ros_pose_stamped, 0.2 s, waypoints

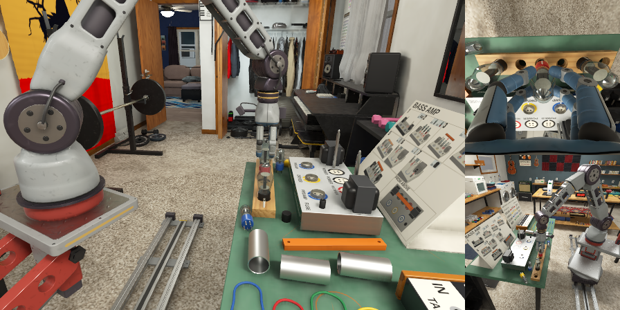R 714 -328 121, 0 0 -100, 93 37 0, 19, tips 19 -17 146, 18 18 146, -18 19 146, -18 -19 146. Camera -29 -609 391, 83 44 -34, 47 -88 1
pose: {position: {x: 0.7141, y: -0.3276, z: 0.1213}, orientation: {x: 0.560, y: 0.828, z: -0.001, w: 0.001}}
gripper: {position: 0.0189}
thumb: {thumb_x: 0.0190, thumb_y: -0.0168, thumb_z: 0.1458}
index: {index_x: 0.0184, index_y: 0.0181, index_z: 0.1457}
middle: {middle_x: -0.0184, middle_y: 0.0193, middle_z: 0.1456}
ring: {ring_x: -0.0184, ring_y: -0.0187, ring_z: 0.1460}

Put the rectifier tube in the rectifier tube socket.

pose: {position: {x: 0.7067, y: -0.3889, z: 0.1498}, orientation: {x: 0.560, y: 0.828, z: -0.001, w: 0.001}}
gripper: {position: 0.0039}
thumb: {thumb_x: 0.0182, thumb_y: -0.0021, thumb_z: 0.1400}
index: {index_x: 0.0184, index_y: -0.0048, index_z: 0.1359}
middle: {middle_x: -0.0184, middle_y: -0.0027, middle_z: 0.1366}
ring: {ring_x: -0.0184, ring_y: 0.0039, ring_z: 0.1366}
